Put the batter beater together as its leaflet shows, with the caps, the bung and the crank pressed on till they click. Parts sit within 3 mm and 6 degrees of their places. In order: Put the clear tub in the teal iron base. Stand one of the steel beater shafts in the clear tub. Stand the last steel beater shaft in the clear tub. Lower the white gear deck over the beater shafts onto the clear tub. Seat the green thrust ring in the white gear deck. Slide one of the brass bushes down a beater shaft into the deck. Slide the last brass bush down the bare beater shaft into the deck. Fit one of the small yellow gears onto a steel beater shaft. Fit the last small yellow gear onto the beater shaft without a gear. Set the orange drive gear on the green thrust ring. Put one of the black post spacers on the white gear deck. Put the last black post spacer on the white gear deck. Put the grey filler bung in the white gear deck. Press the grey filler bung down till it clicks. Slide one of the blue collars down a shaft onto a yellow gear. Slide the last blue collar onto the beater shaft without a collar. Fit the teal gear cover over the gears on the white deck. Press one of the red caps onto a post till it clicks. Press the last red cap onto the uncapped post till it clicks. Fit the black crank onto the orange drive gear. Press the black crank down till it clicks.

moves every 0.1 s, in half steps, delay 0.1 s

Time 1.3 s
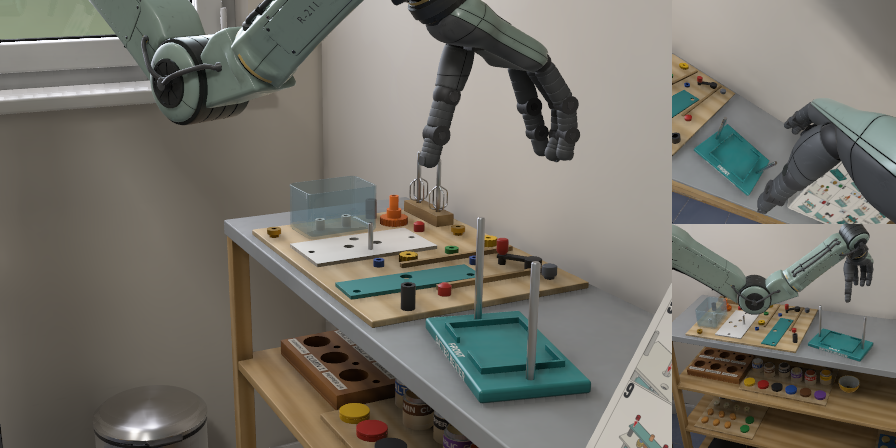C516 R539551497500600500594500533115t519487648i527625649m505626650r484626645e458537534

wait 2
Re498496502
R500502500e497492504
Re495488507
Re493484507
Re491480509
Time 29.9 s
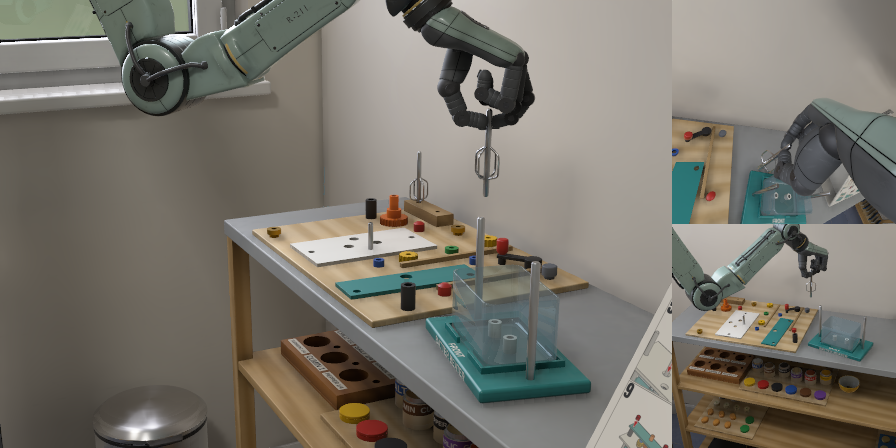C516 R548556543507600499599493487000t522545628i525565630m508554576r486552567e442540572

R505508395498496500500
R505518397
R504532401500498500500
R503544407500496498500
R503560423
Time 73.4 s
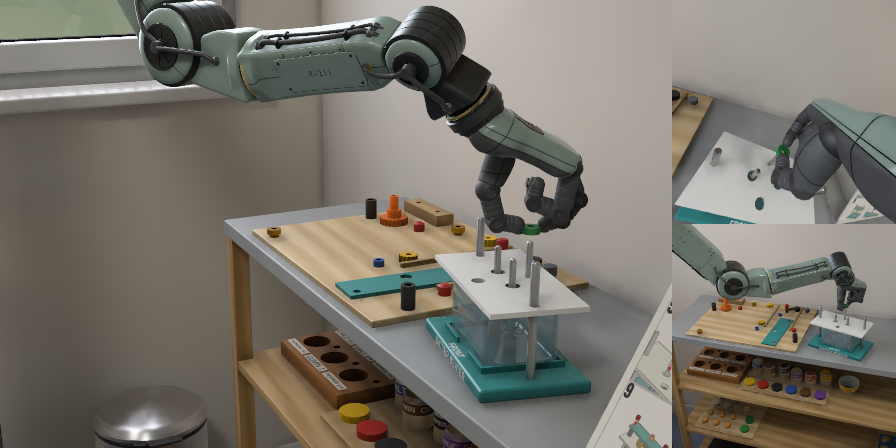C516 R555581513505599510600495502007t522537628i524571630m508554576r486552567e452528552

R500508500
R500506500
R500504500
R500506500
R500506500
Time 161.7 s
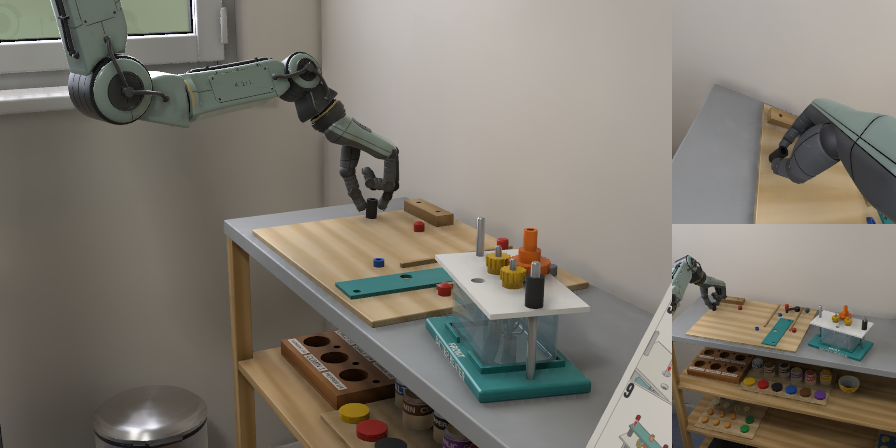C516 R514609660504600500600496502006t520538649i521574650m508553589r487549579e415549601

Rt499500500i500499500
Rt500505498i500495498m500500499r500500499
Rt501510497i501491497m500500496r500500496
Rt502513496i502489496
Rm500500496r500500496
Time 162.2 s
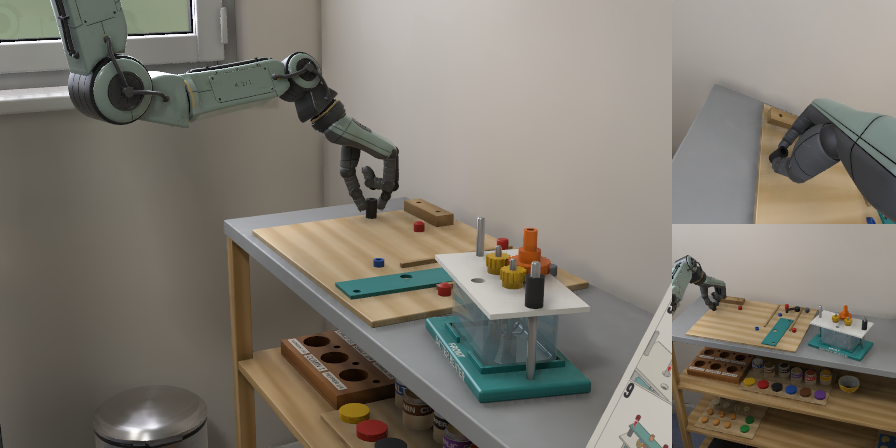C516 R514609660503600500600496502004t520540648i521572650m508553586r487549576e415549601

Ri502489497m500500496r500500497
Rm500500496r500500497
Rm500500496r500501497
hold
R500498500i501488496m500500497r500501497
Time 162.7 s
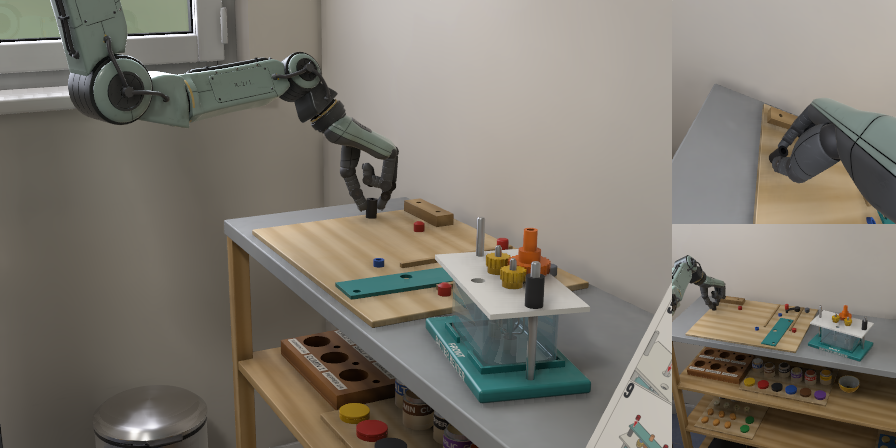C516 R514609660503600500600497502004t520540648i522572650m508553580r486550571e415549601

R500492498m500500497r500501497
R501484492
R505478475500500502500m500501497r500501498
R511472456
R516468436
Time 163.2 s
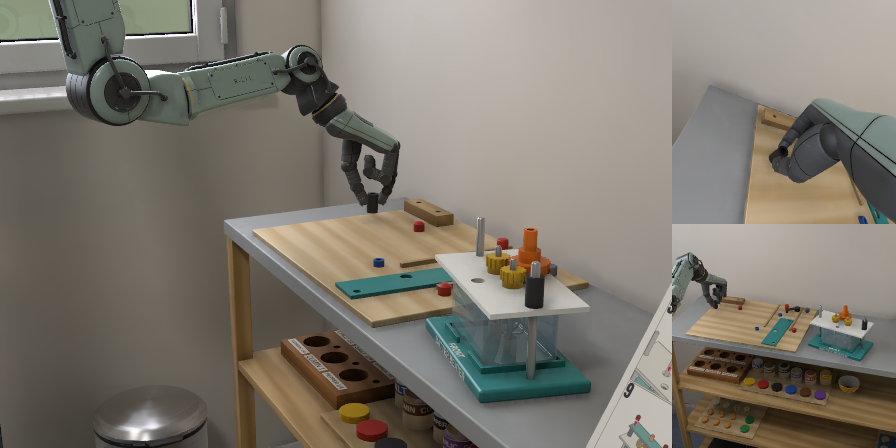C516 R515604655503600500600497502004t520540648i521572650m508554576r486551568e414549599

R520466417
R523466407
R522464403
R522466401
R524466400
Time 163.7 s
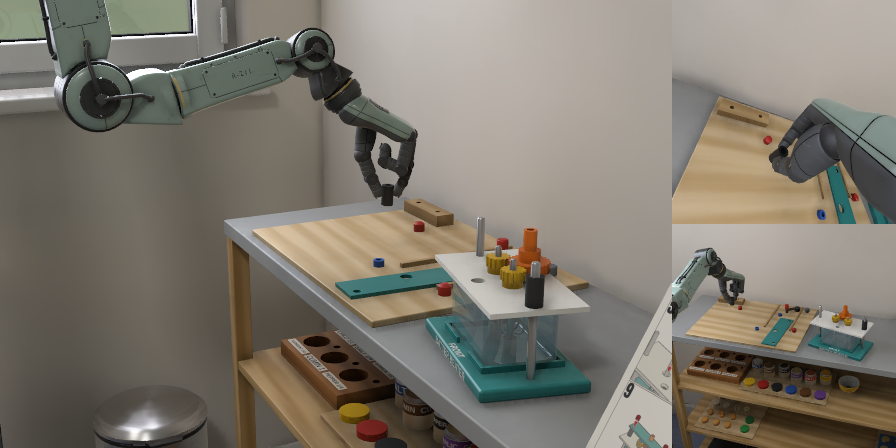C516 R521594630503600501600497502004t520540648i521572650m508554575r486551568e410550593

R524468400
R524468400
R524468400
R524470398
R524470398
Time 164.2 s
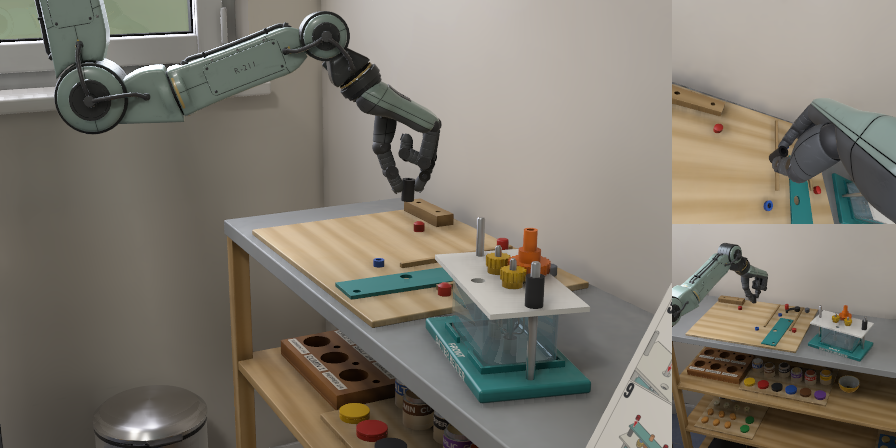C516 R527585602503600501600497502004t520540648i521572650m508554575r486551568e412550590

R524470400
R526470400
R526470398
R524472398
R524472398
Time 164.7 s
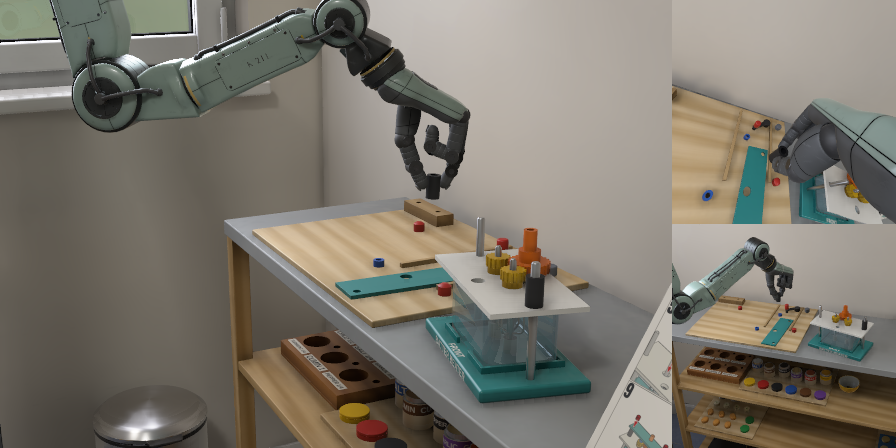C516 R534577574503600501600497502004t520540648i521572650m508554575r486551568e422548584

R524472398
R524474398
R524476400
R523476405
R520482417
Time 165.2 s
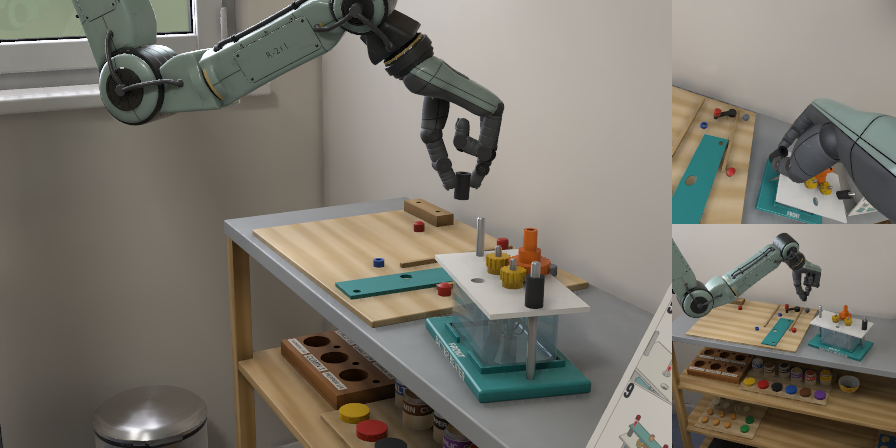C516 R541570546503600501600497502004t520540648i521572650m508554575r486551568e435543573

R516488432
R511494454
R507500473
hold
R500500498
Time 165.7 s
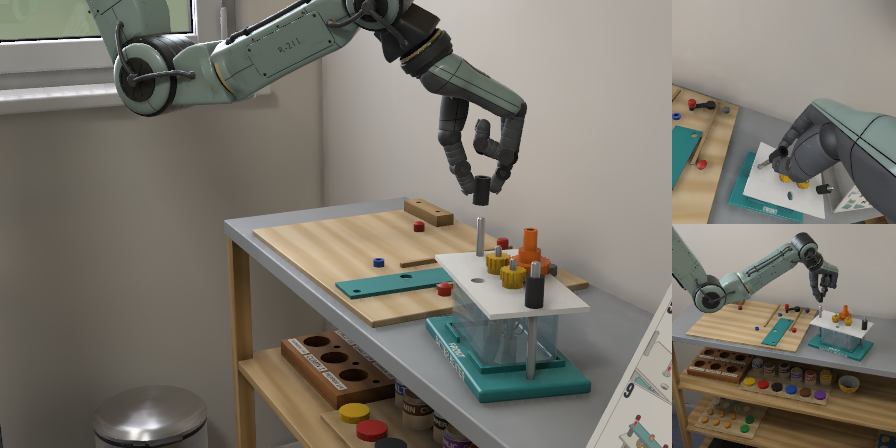C516 R543569534503600500600497502004t520540648i521572650m508554575r486551568e440540568

hold
hold
hold
R500502500500500498500
R498506500500500496500
R498508500501500496500
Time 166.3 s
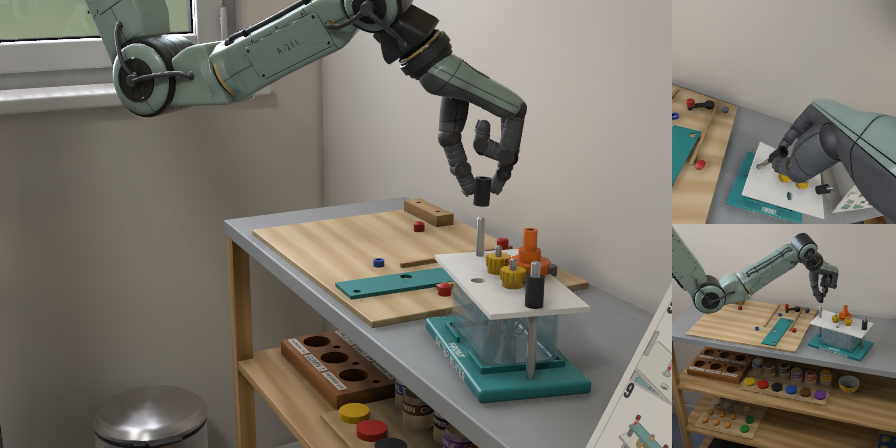C516 R543569534504600500600496502004t520540648i521572650m508554575r486551568e439540568

R498508500501500494500
R498508500
R498508500502500498500
R500508500502500498500
R500508500
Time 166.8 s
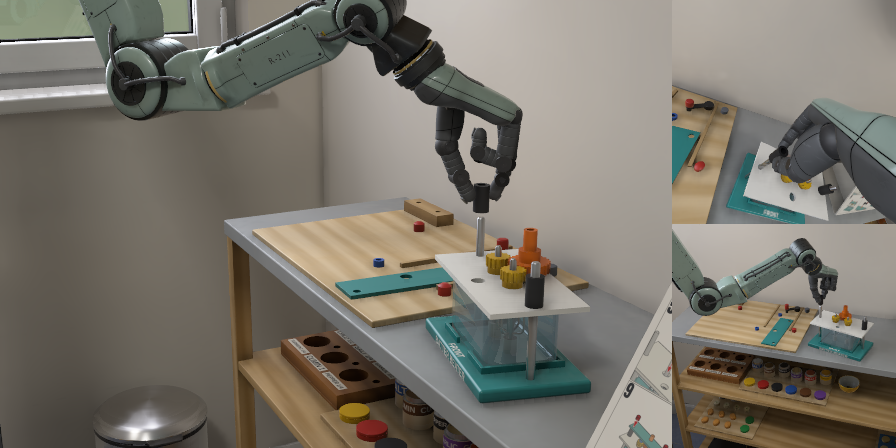C516 R543572534508600501600492502004t520540648i521572650m508554575r486551568e437542569

R500506500
R500506500
R498506500
R500506502
R500506502
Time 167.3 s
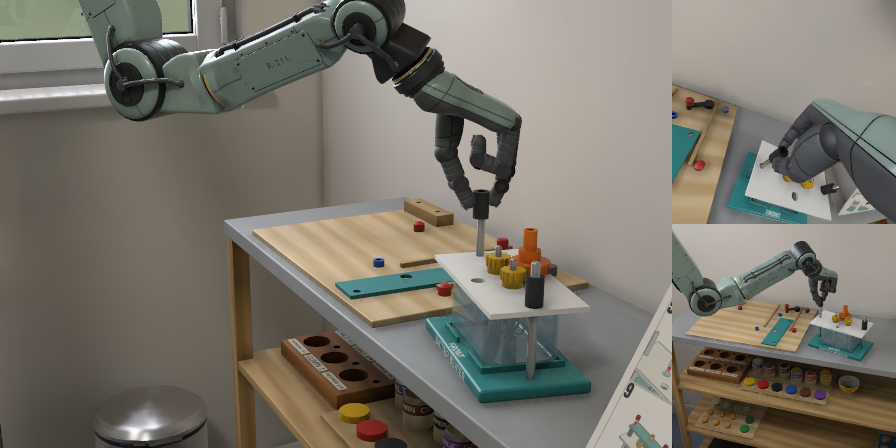C516 R543574534508600501600492502004t520540648i521572650m508554575r486551568e436542569

R500508500
R500510500
R500510500
R498512500
R498512500
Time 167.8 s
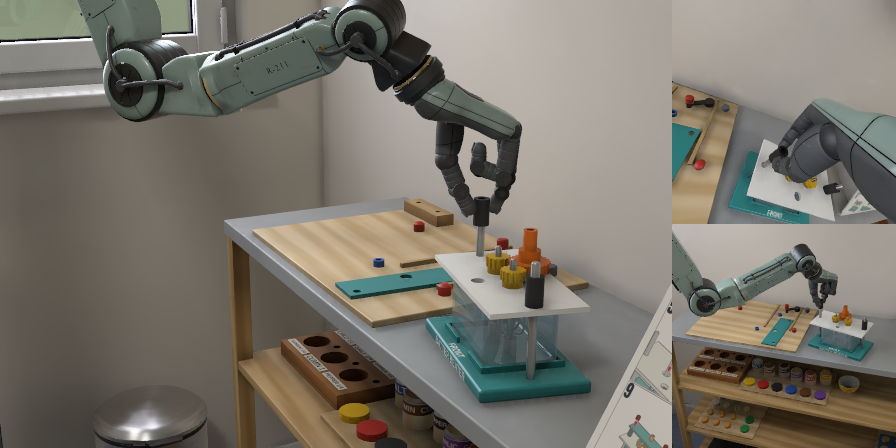C516 R543576534508600501600492502004t520540648i521572650m508554575r486551568e436542569

R500510500
R500510500
R500510502
R500510502
R500510500
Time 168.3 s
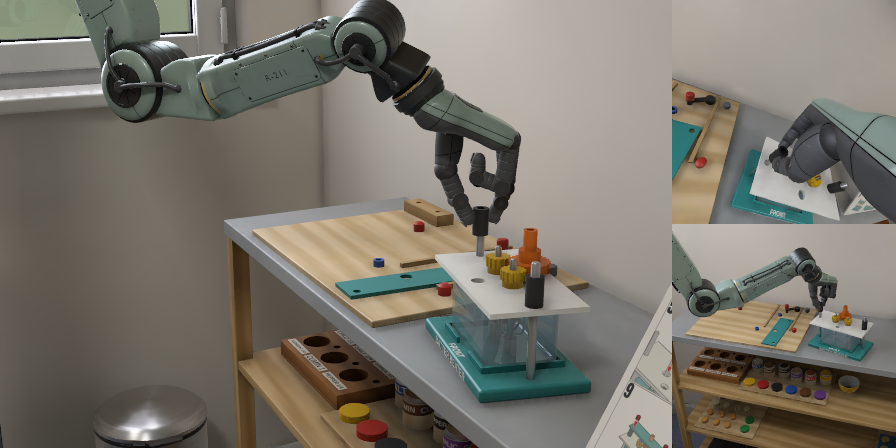C516 R543579534508600501600492502004t520540648i521572650m508554575r486551568e435542569

R500512500
R500510500
R500510500
R500510500
R498510500
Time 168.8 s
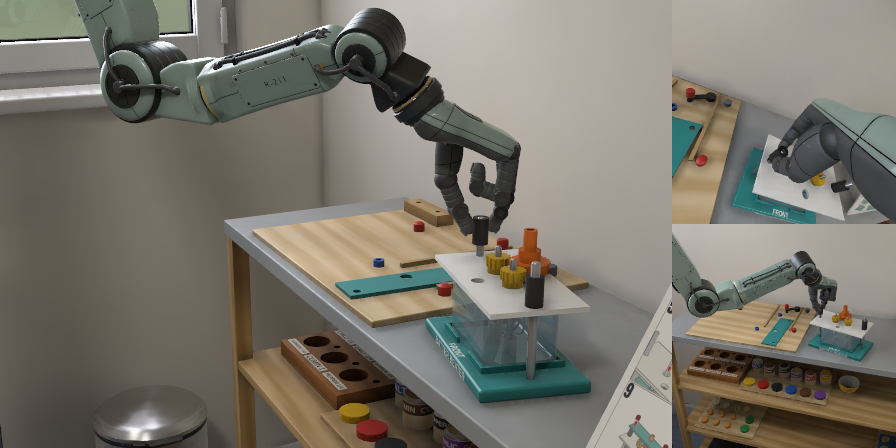C516 R543582534508600501600492502004t520540648i521572650m508554575r486551568e435543570

R500510500
R500510502
R500510502
R500510500
R500508500
